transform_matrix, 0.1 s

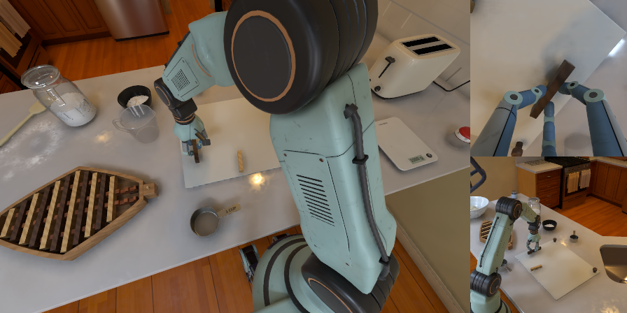R 438 218 44, 1 0 -100, 5 100 0, 24, tips 0 -12 148, 20 13 147, -20 13 147. Base. Camera 38 190 596, 49 -15 -86, -30 -96 0
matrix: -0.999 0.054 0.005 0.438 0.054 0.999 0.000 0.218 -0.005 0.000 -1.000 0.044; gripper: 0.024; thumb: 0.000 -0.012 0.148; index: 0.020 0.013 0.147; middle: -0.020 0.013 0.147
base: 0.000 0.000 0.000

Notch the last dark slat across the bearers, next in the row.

matrix: -0.999 0.054 0.006 0.431 0.054 0.999 0.004 0.232 -0.005 0.004 -1.000 0.077; gripper: 0.009; thumb: 0.000 -0.001 0.142; index: 0.016 0.005 0.144; middle: -0.017 0.005 0.144
